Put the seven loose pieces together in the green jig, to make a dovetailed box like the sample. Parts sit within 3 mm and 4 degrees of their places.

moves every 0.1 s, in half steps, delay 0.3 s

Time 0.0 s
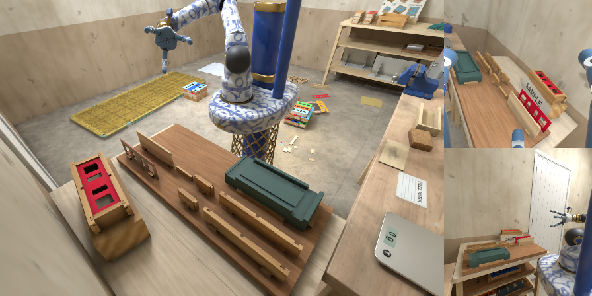C541 R450554445522507403404520479142t500418647i571541647m429541647e503530549

hold
B500502500
B499508500
B498517500
B497526500
B496533500
B495539500
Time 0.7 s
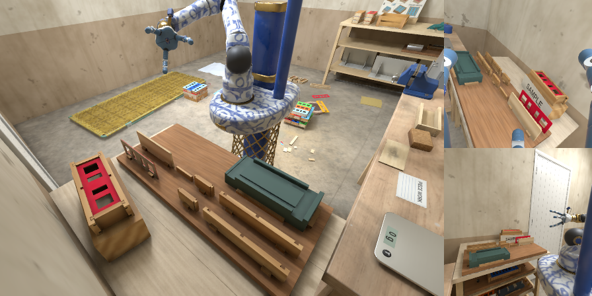C541 R451554444522507403404520479142t500418647i571541647m429541647e505530548

B494544500
B494547500
B493549500
B493551500
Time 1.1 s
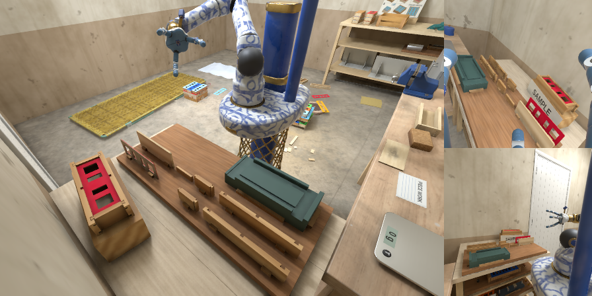C541 R464554436522507403404520479142t500418647i571541647m429541647e516530540

B494550500
B495545500
B495541500
B495535500
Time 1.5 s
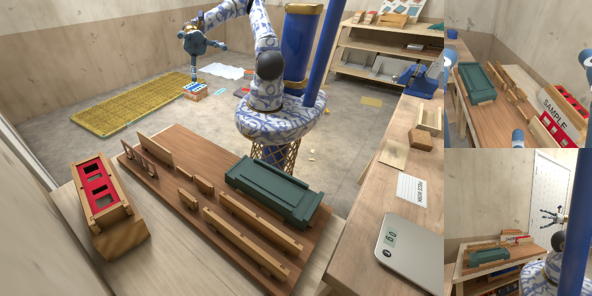C541 R482554424522507403404520480142t500418647i571541647m429541647e533530529

B496530500
B497522500
B499512500
hold
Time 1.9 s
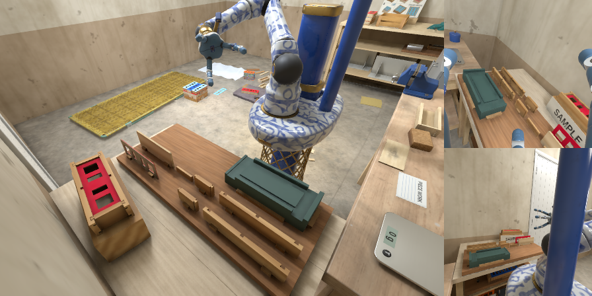C541 R496554415522507403404520480142t500418647i571541647m429541647e548530519

hold
hold
hold
hold
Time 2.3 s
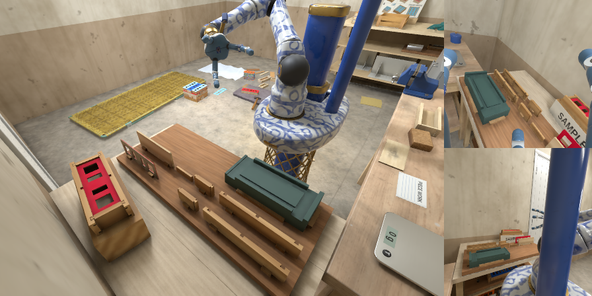C541 R500554413522507403404520480142t500418647i571541647m429541647e553530516

R496492487504506501500t500502500i499499500m501499500
R495482475508512500500t500507500i494497500m506497500
R494470458512518500500t500512500i490494500m510494500
R491462443516524501500t500511500i490495500m510495500
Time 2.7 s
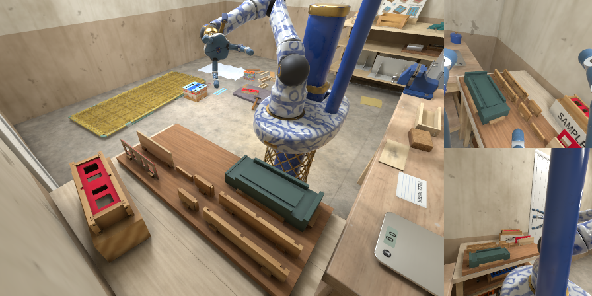C541 R499553412522507403404520480142t500418647i571541647m429541647e553530516

R487458432518528501500t500509500i491495500m509495500
R485456428520532502500t500506500i491495500m509495500
R484456426520536504500t500505500i491494500m509494500
R486458424517536505500t500505500i491494500m509494500
